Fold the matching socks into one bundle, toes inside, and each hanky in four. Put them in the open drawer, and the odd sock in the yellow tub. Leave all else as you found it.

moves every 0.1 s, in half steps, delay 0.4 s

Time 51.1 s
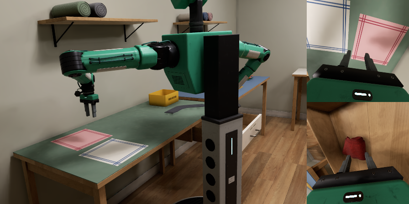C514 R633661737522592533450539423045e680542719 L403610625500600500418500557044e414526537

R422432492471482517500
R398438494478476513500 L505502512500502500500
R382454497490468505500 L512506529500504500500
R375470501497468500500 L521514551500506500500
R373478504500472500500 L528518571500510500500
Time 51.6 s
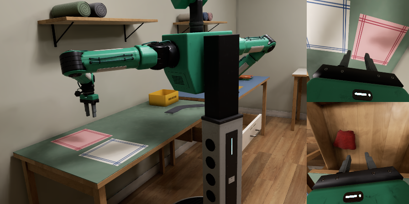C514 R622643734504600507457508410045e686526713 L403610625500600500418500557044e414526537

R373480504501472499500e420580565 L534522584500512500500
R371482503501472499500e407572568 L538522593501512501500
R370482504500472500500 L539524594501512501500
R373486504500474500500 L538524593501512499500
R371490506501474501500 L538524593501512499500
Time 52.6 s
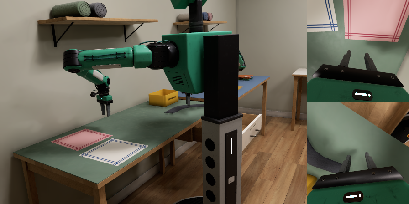C514 R552629736501600500509500400045e647559739 L418621665500600500429500571044e402526579

R372508514501474501500e369506506 L539522594503514500500e528520603
R375508514501474501500 L538524590501512501500e535526601
R382510512501476501500 L534520582501510501500
R393508512501478501500 L528516568500508500500
R420504509501482501500 L521510548500506500500
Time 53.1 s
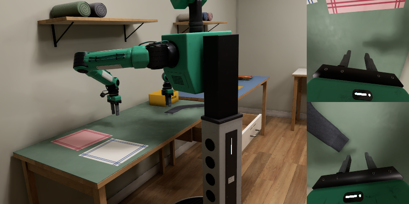C514 R516631740501600500534499406045e612567746 L428628692500600500439500579044e406530608

R445502507501488501500 L515506532503504500500
R473502503 L508502515
L506498505501502501500
R501498501500500503500 L503496500
L501498499500500500500
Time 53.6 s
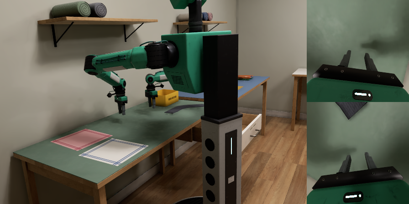C514 R487634743501600500553499415045e581567743 L436633711500600499445501584044e414536629

R503498500
B500505504
B500516513
B500529523
B499540531
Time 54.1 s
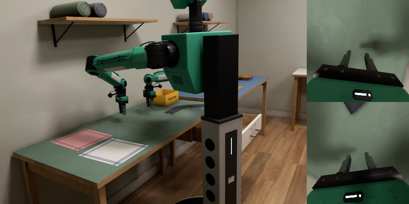C514 R485634743500600500554500416045e577567742 L436634712500600500446500584044e415537631

L492500491 B499550539
B498557545
B498561549
B498561549
B498559548
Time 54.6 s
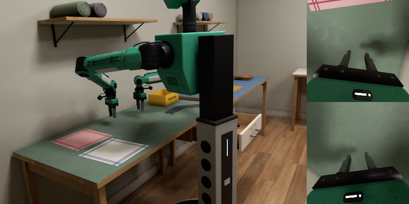C514 R463634728500600500560500420045e559567736 L417634693500600500440500580044e405537614

B498555545
B498549539
B499539531
B500527522
B500514512
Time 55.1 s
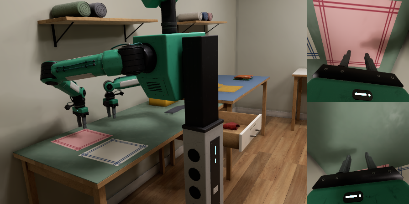C514 R416634686500600500574500433045e511567712 L377634643500600500426500567044e380537564

hold
hold
hold
hold
hold
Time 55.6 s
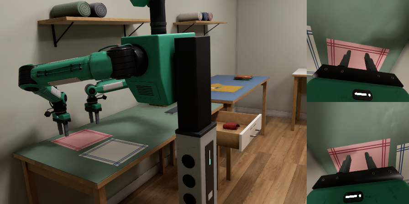C514 R397634663500600500580500440045e485567694 L362634617500600501420500561044e371537534

hold
hold
hold
hold
hold
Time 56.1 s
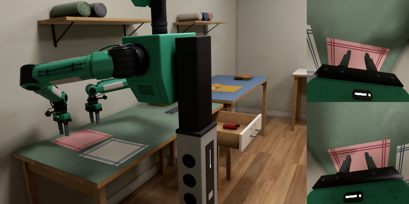C514 R398634663500600500580500440045e485567694 L363634617500600500420500561044e371537534

R504514498500500500525 L503514500500500500526
R506542500 L506540503
R508558500500502500500 L509556502500502500500
R507558501 L507556501
R506546500 L504544501
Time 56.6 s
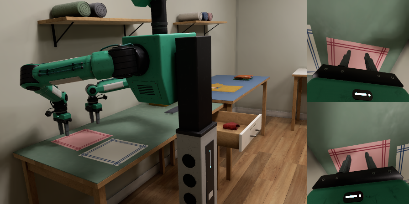C514 R398634664500600500580500439046e485567694 L363634618500600500421500561046e371537534

R504534498 L504528501
R504522498 L504514498
R503512500 L501508499
R503508500 L501506499
L503504500
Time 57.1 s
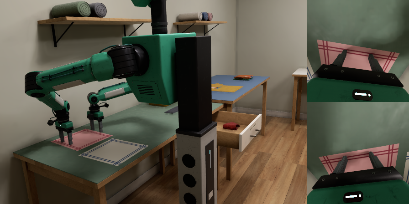C514 R399648664500600500579500439070e486573691 L364648618500600500421500561070e373545537

R503506500 L503506500
hold
hold
R501506499501502501490 L501506499499502499490
R501506499501502501490 L501506499499502499490
R503506500500500500490 L504506498499500499490
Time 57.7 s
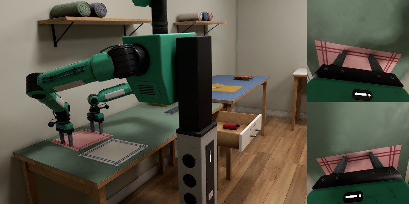C514 R399650664500600500579500439069e486575690 L364649618500600501421499561070e373547538

R501506501501500501490 L504506498499500499490
R501506501501500501490 L504506498499500499490
R503506500500500500490 L505506497499500499490
R501506501500500500490 L505506497499500499490
R501506501501500501490 L503506497499500499490
R501506501501500501490 L503506497499500499490
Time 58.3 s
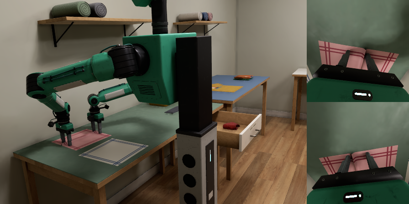C514 R399650664500600500579500438050e486575690 L364649619500600500421499562051e374547538

R504506501500500500490 L503506497499500499490
R503506503500500500490 L504506498499500499490
R501506501501500501490 L505506497500500500490
R501506501501502501491 L505506497500500500492
R504506501500502500494 L503506497499502499494
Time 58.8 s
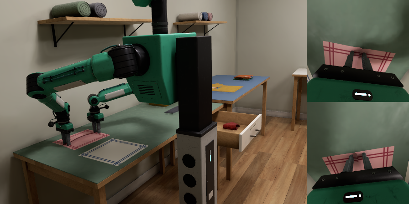C514 R399650664500600500579500439028e486575690 L364649619500600500421500561026e374547538

R503506503500500500495
R501506501
hold
hold
hold
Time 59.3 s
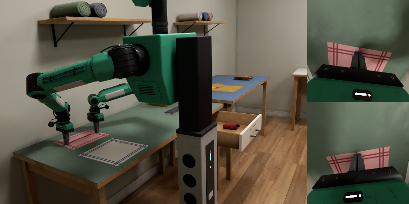C514 R399650664500600500579500438002e486575690 L364649619500600500421500562002e374547538

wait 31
R503498503 L503498497
R504484501 L503484497
R503478500 L503478500
L503482500
R504494498
L501498499
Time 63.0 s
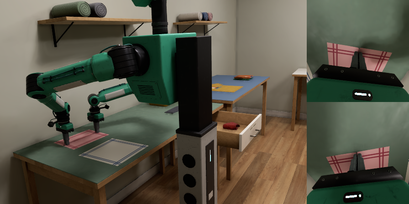C514 R399650664500600500579500438002e486575690 L364649618500600500421500562002e373547538

hold
hold
hold
L501498499
hold
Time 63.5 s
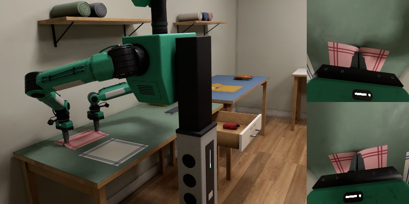C514 R399647664500600500579500438002e487574691 L364646618500600500422500562002e373546537

L501498499
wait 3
R503474508 L505476507500498500500
R505448521 L508450518
R507424531500498500500 L510426528e497462519
R511410536 L513414533499498501500e498454520
R511404542500498500500 L515406540499496501500e500456527
R514408547500496500500 L519410544e503460535
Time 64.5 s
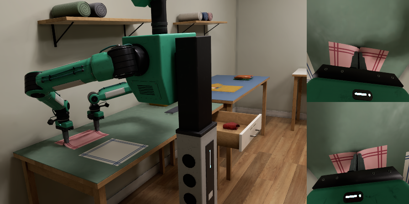C514 R400645664500600500579500438002e487573692 L364645619500600500421500562002e373545537

R522420560 L526420558500498500500
R528436573500498497500 L532436572
R537460584500498497500 L540462584500498500500
R541480593500498500500e546476530 L543482590e530504589
R544494595 L546494592500498500500e542506594
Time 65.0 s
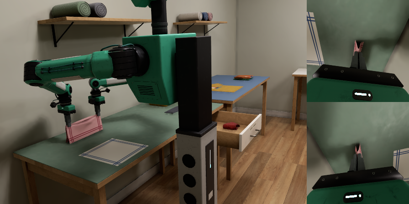C514 R402622675500600500580500440002e491562701 L367622629500600500420500560002e372533542

R544496595 L546496592
R546498592500498500500 L549500589501498501500
R549502587501498501500 L551502584
R556508566504498504500 L559508566504498504500
R565516542508498509500 L566514540508498509500e531502541
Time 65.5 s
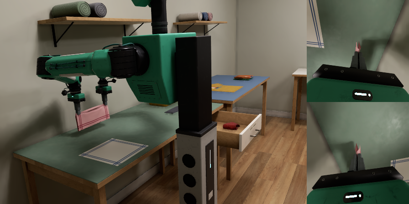C514 R411612699500600500581500442002e504554710 L378612652500600499419500558002e379530563

R574522507514500518500 L573524506512498519500
R581530478517500523500 L578530479517500526500
R580534462517500526500 L581534460520500526500
R577538453517500526500 L577536453520500526500
R571540454515500522500e590500495 L567538455517500523500
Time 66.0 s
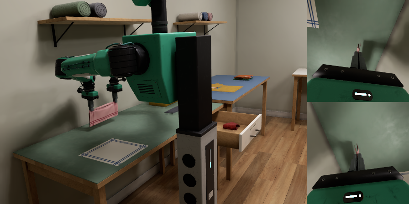C514 R426615720497600503582504443002e521554716 L393615673497600502418496557002e391534581

R566542457512500519500e575498492 L564540458512500519500
R559542461509500514500 L559542461509500514500
R555542463508500509500 L555542463508500509500e515522516
R549542463506500508500 L549542463506500508500
R549542463505500507500 L549542463503500508500
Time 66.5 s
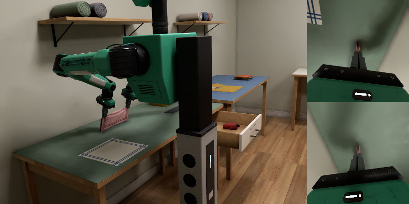C514 R447624711474595519578532446002e552555717 L414625664473594519422467554002e390531580

R550544465505500507500 L549544463505500507500
R548544465505500507500 L548544465505500507500
R541538469505500507500 L541538469505500507500
R534530474503500505500 L533530476503500505500e516538506
R520518483 L519516485502500504500e508530500
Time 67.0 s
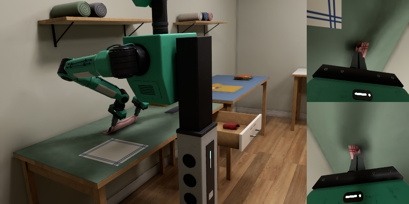C514 R462636702464590526574544449002e566557714 L429637654463590525426456551002e394537584

L505504494e503516497
Le500502500
hold
hold
hold
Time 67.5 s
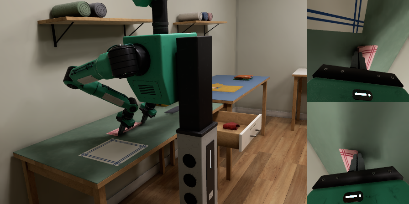C514 R472646695459587528571550450002e572559711 L439646648459587528429450550002e399548586

hold
L500498497
R500498497 L498498496
hold
R500498497501500501500
hold
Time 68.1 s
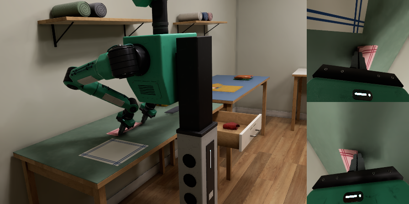C514 R472646695459587528571549450002e572559711 L439646648458587528429450550002e399548586

hold
R500498497500500500538 L500498497500500500538
hold
hold
hold
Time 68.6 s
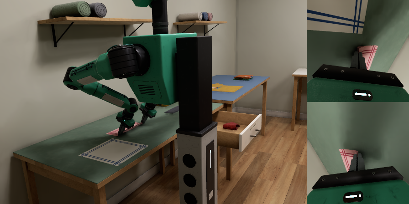C514 R472646695459587529571550450002e572559711 L439646647458587528429450550002e399548586

hold
hold
hold
hold
R503498497
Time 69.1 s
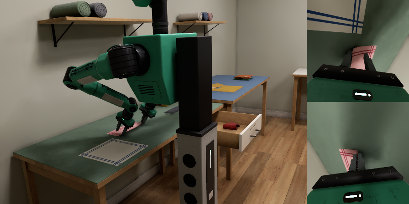C514 R472646695459587529571550450014e572559711 L438646648458586528429450549039e398548586

R509482490 L512484489
R519458479 L523460477
R516448461498498496500 L518452459498500496500
R505458437495498490500 L506460439497498492500e467470471
R485474412492498488500 L487474413492498488500e452472449
R467488390489498482500e417560503 L473488390488498481500e438476423
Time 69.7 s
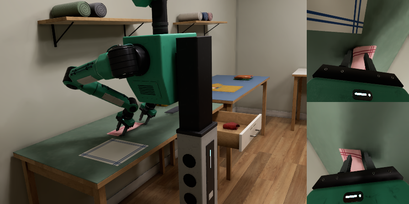C514 R473645694459587529571550450040e573558711 L439645647458587528429450549040e398547586

R461494379487498478500e391574496 L468494377486498480500e434478406
R459492372487498478500e382576485 L467494372486498480500e436476397
R463494370486498480500e377576473 L469494370486498480500e441474386
R463494370486498480500e372572460 L467496369485498478500e447482370
R463494370486498480500 L467496372485498478500e453500343
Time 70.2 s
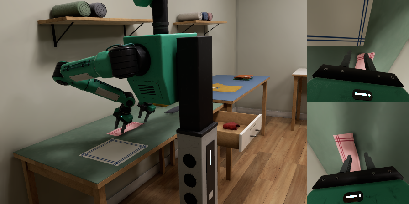C514 R471636675467592522576540449040e564563712 L439636627467592523424460551040e387540574

R460494373488498481500 L467496372486498480500e467518321
R465494383489498482500 L471496383488498481500e486524321
R472494400491498484500 L476496398489498482500e500508347
R479498428492498488500 L483496426492498488500e508500392
R488498454494498492500 L490498454494498492500e510506426
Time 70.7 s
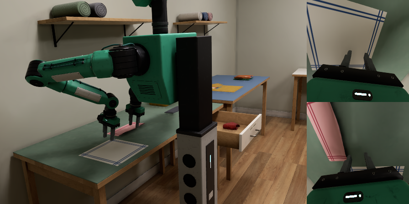C514 R460635640486599509583517446040e530584703 L430635593486599510417483554040e372535539

R496498478 L496498478e509510460
hold
R501500499 L503498500
hold
hold
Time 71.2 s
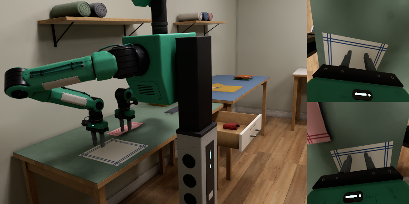C514 R453634615500600501585501447040e508593688 L423634568500600501415500553040e372539502

hold
R503498503
R504500504 L503500503
hold
hold
L503498500
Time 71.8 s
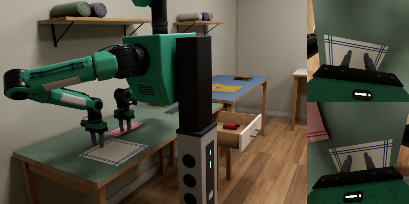C514 R452634614500600500585500447040e507594687 L423634567500600501415500553040e372539500

hold
R503508500500500500530 L503506500499500501530
R503534497 L503530497
R503556497500502500500 L503550497500502500500
R503558497499502501500 L503554497500502500500
R503550497 L503546497
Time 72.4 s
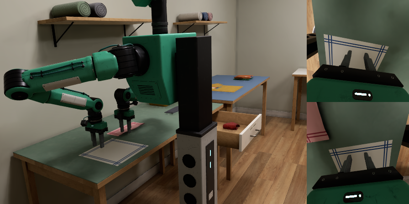C514 R453634615500600500585500447040e507594687 L423634567500600501415500553040e372539500

R503538500 L503536497
R503526500 L501524499
R503514500 L501512499
R503510500 L503506500
R503508500 L501504501
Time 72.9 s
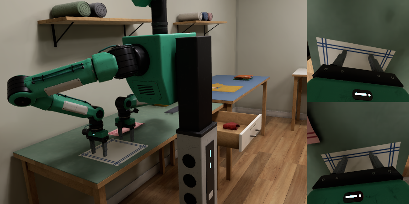C514 R453647614500600500584500447070e511597686 L423646567500600500416500554070e373547503

R503506500 L500504500
hold
hold
R503504500
hold
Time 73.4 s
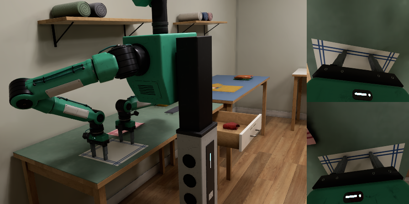C514 R453650614500600500585500447070e512598685 L423649567500600500416500554070e373549503

hold
R503502500
L501502499
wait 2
R503502500500502500490 L501502499499500501490
R503502500500502500490 L501502499499500501490
R503502500500500500490 L500502500499500499490
R503502500500500500490
R503502500500500500490
R503502500500500500490 L504502498500500500490
R503502500500500500490 L504502498500500500490
